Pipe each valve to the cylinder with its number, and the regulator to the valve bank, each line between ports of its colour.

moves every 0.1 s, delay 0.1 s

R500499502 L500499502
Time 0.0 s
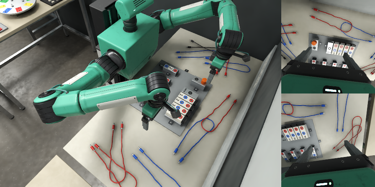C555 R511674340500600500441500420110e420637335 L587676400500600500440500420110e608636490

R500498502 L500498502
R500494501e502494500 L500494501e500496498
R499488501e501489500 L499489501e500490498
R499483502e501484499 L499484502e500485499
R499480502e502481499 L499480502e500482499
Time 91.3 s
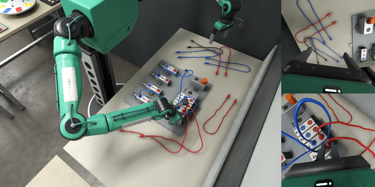C555 R549721366552582523539500408020e433662326 L617688481500600500413500450110e581622566

R483469493499500501500
R482462494499500504500
R485454495497500509500e503471492
R489454496494501514500
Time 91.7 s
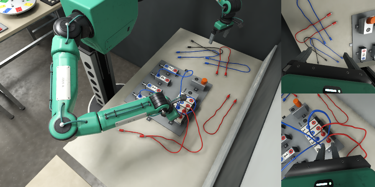C555 R542707364549584521539501408020e427655323 L617688481500600500413500450110e581622566

R488467494492503519500
R483484491491505523503
R478494488491506525500
R475498486491507526506
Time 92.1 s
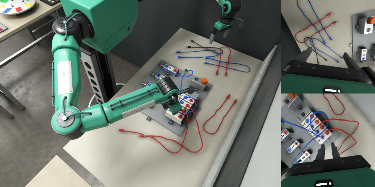C555 R536695360523597509534501406023e435644321 L618688481500600500413500450110e581622566

R474499485491507525500
R473500485492507525503
R474502485493507526500
R475506486494507526503e525492507
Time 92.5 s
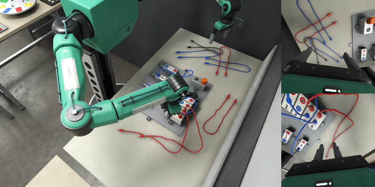C555 R525695354487599497524500403031e444638323 L617688481500600500413500450110e581622566

R477512487495507526500e527487508
R479519488495507526500e532486511
R483530491496506526500e539490516
R486539493496506525500e544497521
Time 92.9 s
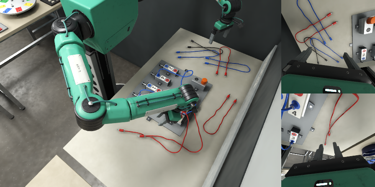C555 R516702349450586494513501401034e455633326 L617688481500600500413500450110e581622566

R489543494497507524500e546505526
R491541494498506521500e544517528
R493533496498504516500e531522524
R494523498499503512500
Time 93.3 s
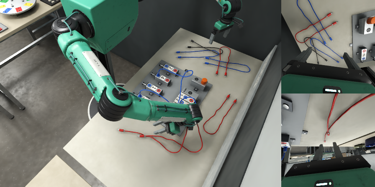C555 R512720346423564497504501400034e473635335 L618688481500600500413500450110e581622566

R496511499
hold
hold
R499499500500500500500
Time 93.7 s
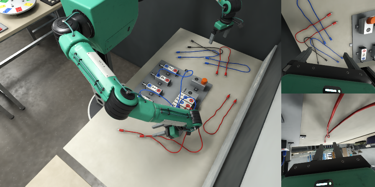C555 R511724346418557499502500400034e478641340 L617688481500600500413500450110e581622567

hold
hold
hold
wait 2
R498500499
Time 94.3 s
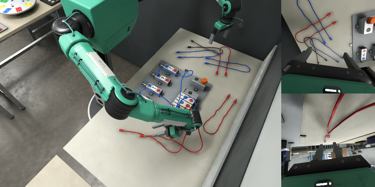C555 R511724346418557499502500400034e478641340 L617688481500600500413500450110e581622567

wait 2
R498499500
hold
R494501500500500499500
R486506500500500496500
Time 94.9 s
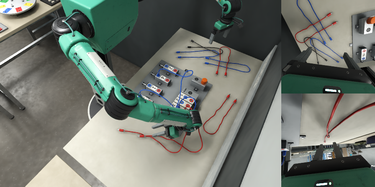C555 R511724346418557499502500400034e478641340 L617688481500600500413500450110e581622567

R477511499500500494496
R471514498500501493500
R472516498500501493500
R478518498500500494500
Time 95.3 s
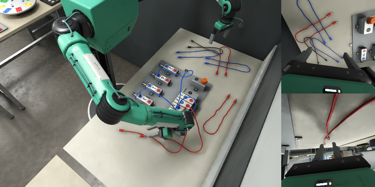C555 R503728345423563499501500400030e469640334 L617688481500600500413500450110e581622567

R486518499500500496500e491505496
R494515500e502506502
R499510500
hold
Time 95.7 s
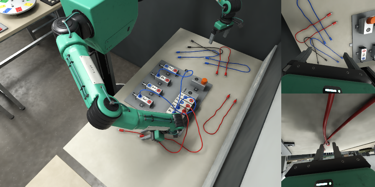C555 R496736345426568499501500400030e464642331 L617688481500600500413500450110e581622567

R499501500500500499497
hold
R498501499500500500500
hold
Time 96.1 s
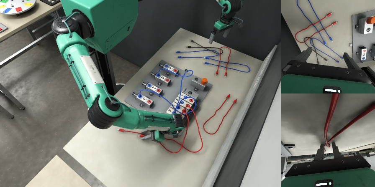C555 R497737345427568499501500400027e464642331 L617688481500600500413500450110e581622566

hold
hold
R498501499500500499473
hold
hold
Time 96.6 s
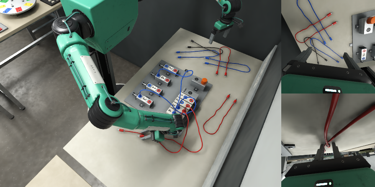C555 R497737345427568499501500400024e464642331 L617688481500600500413500450110e581622566

hold
hold
hold
R498490501
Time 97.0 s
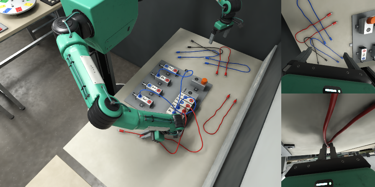C555 R497737345427568499501500400012e464642331 L617688481500600500413500450110e581622566

R498477501500499498500
R499463504500497494500
R500454508501495489500
R501448511501493484500e473461485
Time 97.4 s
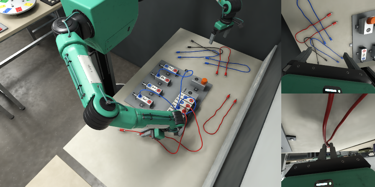C555 R497728346430571498504500400012e460636328 L618688480500600500413500450110e581622566

R501447513502492482500e468461487
R501448515503492481500e465468489
R503451517504491480500e465475491
R505460523505490479500e468482493
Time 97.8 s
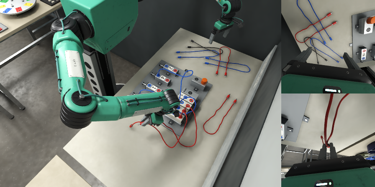C555 R498706351451587492515500401012e446620323 L617688481500600500413500450110e581622567

R506471530506489477500e471489495
R507484535508489476500e474498496
R509493538509489476500
R509499540510489477500
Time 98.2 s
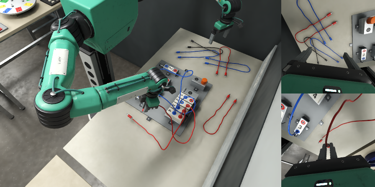C555 R501693363484599495530500405011e433615320 L617688481500600500413500450110e581622566

R508502540511488477500
R508507539512488477500
R508513537512489477500e482524498
R506524533513489478500e480529499 Le501499498
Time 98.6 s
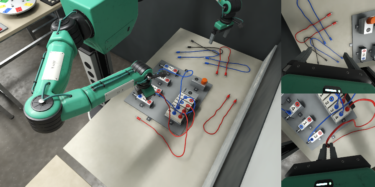C555 R505694380518598510547501412011e424621319 L617688481500600500413500450110e581622566

R505535529514489479500e480534500
R503541520512491484500
R502541512509494489500
R500536506505497494500
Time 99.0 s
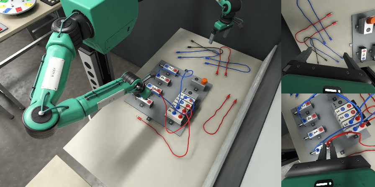C555 R508707393542585532560500420011e417634319 L617688481500600500413500450110e581621566

R499527502
R499515500
hold
hold
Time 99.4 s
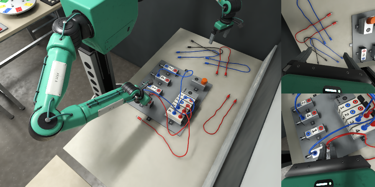C555 R509718394545581537562501422011e416642320 L617688480500600500413500450110e581621566

hold
R499503500
R499506500500500499500
R498507500
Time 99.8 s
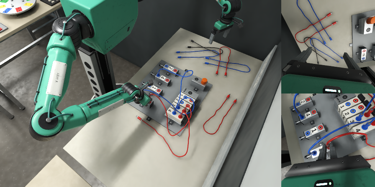C555 R509720394545581536562501421011e416642320 L617688481500600500413500450110e581621566

R498505500
R499503500
R499503500
R499503501
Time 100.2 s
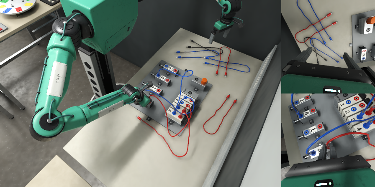C555 R509722394546581536562500421011e416644320 L617688481500600500413500450110e581621566

R499502501
hold
hold
hold
R498504499
